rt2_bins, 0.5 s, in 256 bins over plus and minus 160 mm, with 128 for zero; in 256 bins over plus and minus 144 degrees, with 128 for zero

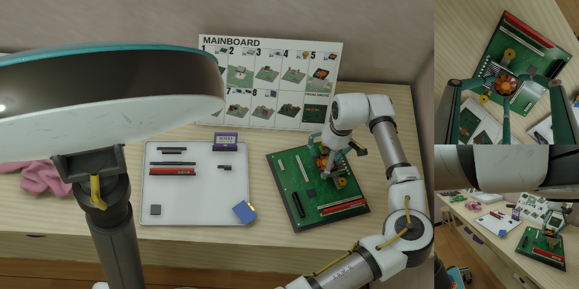R 618 -384 79, 0 0 -100, -44 90 0, 61, tips 0 -35 199, 33 18 199, -33 19 199. Base. Camera -144 -150 1472, 48 6 -88, 17 -99 3

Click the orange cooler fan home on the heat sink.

0 129 125 129 128 128 128 188 128 128 128 127 128 127 129 128 128 128 128 128
